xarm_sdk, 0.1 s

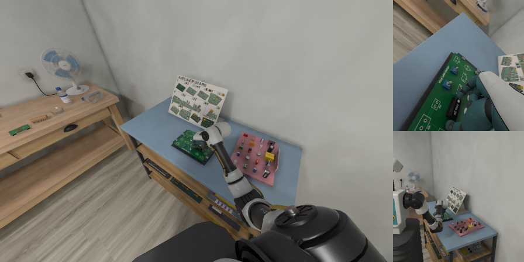R 518 -276 38, 3 -2 -100, 88 48 2, 28, tips 15 18 125, 15 77 126, 7 44 68, -10 42 60, -22 40 54. Base. Head -26 41. Camera 84 -41 636, 65 -33 -68, -44 -90 1
arm.set_servo_cartesian([518.1, -276.2, 38.2, 178.8, 2.0, 118.5])
arm.set_gripper_position(249)
arm.move_thumb(14.5, 17.6, 124.5)
arm.move_index(14.8, 77.0, 125.6)
arm.move_middle(6.6, 44.4, 68.4)
arm.move_ring(-9.9, 42.0, 60.1)
arm.move_little(-21.9, 40.0, 53.9)
base.move(0.0, 0.0, 0.0)
head.move(-25.8, 41.3)

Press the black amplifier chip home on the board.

arm.set_servo_cartesian([518.3, -275.9, 39.0, 178.8, 2.0, 118.5])
arm.set_gripper_position(245)
arm.move_thumb(14.7, 17.2, 124.5)
arm.move_index(14.8, 76.3, 125.6)
arm.move_middle(6.6, 43.4, 73.5)
arm.move_ring(-9.9, 40.3, 64.6)
arm.move_little(-20.7, 38.7, 59.3)
head.move(-25.6, 41.3)
